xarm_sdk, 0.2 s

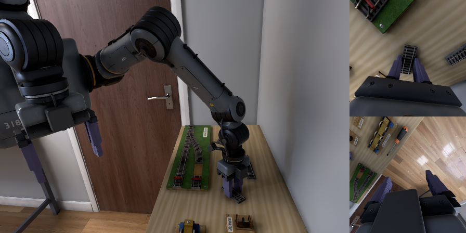R 392 -13 318, 0 0 -100, 0 -100 0, 94. L 472 404 18, -1 1 -100, 22 98 0, 32. Base. Camera 783 -72 522, -71 59 -37, 66 74 -10
right.set_servo_cartesian([391.6, -13.3, 318.0, 180.0, 0.0, 0.0])
right.set_gripper_position(850)
left.set_servo_cartesian([472.3, 403.5, 17.6, 179.8, -0.4, 167.2])
left.set_gripper_position(292)
base.move(0.0, 0.0, 0.0)

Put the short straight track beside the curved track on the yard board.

left.set_servo_cartesian([472.2, 403.6, 17.7, 179.8, -0.3, 167.2])
left.set_gripper_position(258)
base.move(0.0, 0.2, 0.0)
